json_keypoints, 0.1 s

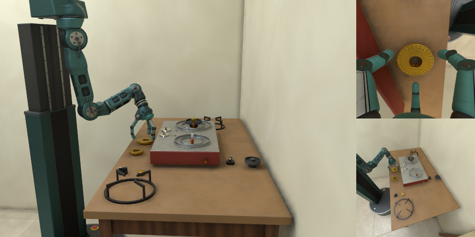R 292 240 44, 0 0 -100, -96 27 0, 104, tips 0 -60 153, 52 30 153, -52 30 152. Base. Camera 1165 -1065 527, -45 86 -24, 89 46 -1
{"arm": {"points": [292.0, 240.2, 164.3, 351.8, 223.2, 44.5, 233.0, 257.1, 44.1], "thumb": [0.0, -60.0, 152.7], "index": [52.1, 30.1, 152.6], "middle": [-52.0, 30.0, 152.5]}, "base": [0.0, 0.0, 0.000]}

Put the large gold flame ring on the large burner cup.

{"arm": {"points": [292.0, 240.3, 162.8, 351.8, 222.5, 43.0, 232.9, 258.1, 42.6], "thumb": [0.0, -59.8, 152.5], "index": [52.5, 30.1, 152.6], "middle": [-52.8, 30.5, 152.4]}}
